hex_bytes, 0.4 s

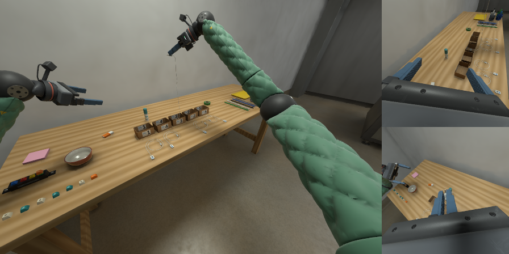R -104 32 778, -82 56 13, 15 0 99, 7. L -441 191 545, 37 42 83, 82 27 -50, 110. Camera 470, 0 54 84, 100 0 0

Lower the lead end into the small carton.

8EA8567FA80A8157EDFFF7FF7FF7FE801800800000
